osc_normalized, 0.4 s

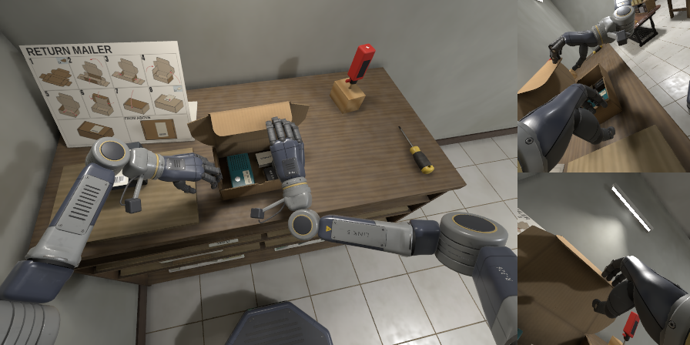R 629 -56 992, 94 -2 -34, 34 12 93, 50, tips 15 18 124, 20 83 124, 5 82 124, -13 76 122, -28 78 109. L 564 149 897, 2 -20 -98, -5 98 -20, 49, tips 15 -18 125, 21 -75 126, 4 -90 126, -12 -76 122, -27 -77 109. Base. Camera 260 64 1473, 48 -11 -87, -19 -98 2

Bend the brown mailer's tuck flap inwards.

[-0.082, -0.263, 0.211, 0.033, 0.065, 0.020, 0.12, 0.000, 0.000, 0.000, 0.000, -0.034, 0.008, -0.006, -0.027, 0.008, 0.000, 0.000, 0.000, 0.000, 0.000, 0.000, 0.090, 0.022, 0.295, -0.086, 0.084, 0.207, 0.54, 0.013, -0.132, -0.032, 0.000, 0.067, -0.014, -0.002, -0.030, -0.005, 0.000, 0.001, 0.000, -0.001, 0.001, 0.000, 0.000, 0.000, 0.000]
